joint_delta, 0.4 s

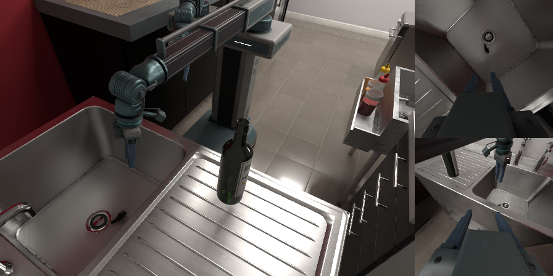R joints -25 3 16 -1 -35 0, 607 94 1037, 74 35 -57, 43 -90 0, 55. L joints 0 210 235 5 -83 -35, 927 154 937, 13 -8 -99, -57 -82 -1, 30. Torso joints 685. Camera 1245 578 1501, -64 -34 -69, -51 86 4

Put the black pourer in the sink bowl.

done
